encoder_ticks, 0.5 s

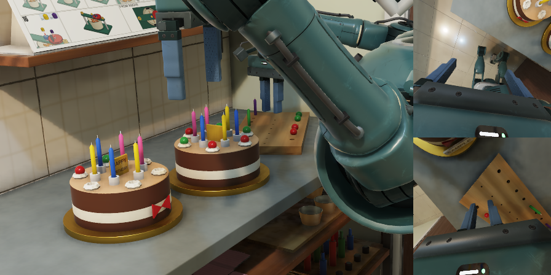R joints 114 81 -99 98 97 -102 -47, 400 -456 105, 1 2 -100, 91 -42 0, 25. L joints 155 43 -112 110 141 -100 62, 307 173 287, 0 0 -100, 0 -100 0, 110. Torso joints 281. Base. Camera -16 891 427, 39 -88 -27, -92 -38 -6
3344,2968,918,3168,3151,884,1513,25,3809,2536,778,3297,3651,916,2754,110,281,0,0,2048

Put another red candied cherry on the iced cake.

3302,3062,913,3140,3089,908,1333,25,3809,2535,778,3297,3650,916,2754,110,281,0,0,2048
